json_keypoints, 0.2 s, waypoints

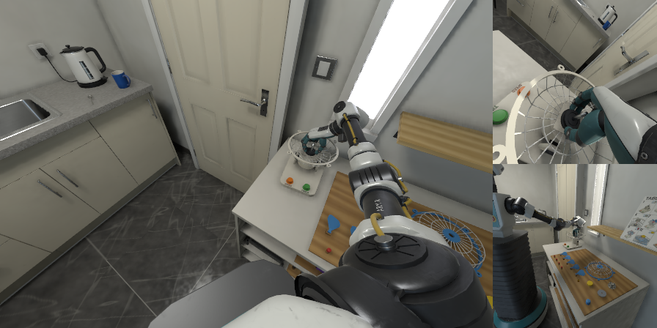R 474 -580 136, 0 0 -100, 81 58 0, 34, tips 16 22 124, 24 70 125, 6 72 125, -10 40 61, -21 40 55. Base. Head -26 47. Camera 71 -42 705, 60 -30 -74, -44 -90 0
{"arm": {"points": [474.0, -579.4, 255.9, 452.3, -595.4, 135.9, 496.2, -564.1, 135.9], "thumb": [15.5, 22.3, 124.2], "index": [24.1, 70.3, 125.0], "middle": [6.3, 72.2, 124.9], "ring": [-9.6, 40.0, 61.2], "little": [-20.8, 39.9, 55.2]}, "base": [0.0, 0.0, 0.000], "head": [-0.455, 0.822]}

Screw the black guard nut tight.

{"arm": {"points": [474.5, -579.3, 254.7, 456.2, -589.0, 134.9, 491.7, -572.0, 134.6], "thumb": [16.0, 39.2, 120.6], "index": [22.9, 61.9, 123.2], "middle": [6.3, 63.4, 122.0], "ring": [-9.6, 40.0, 59.1], "little": [-20.8, 39.9, 53.2]}, "base": [-0.1, -0.1, 0.000]}
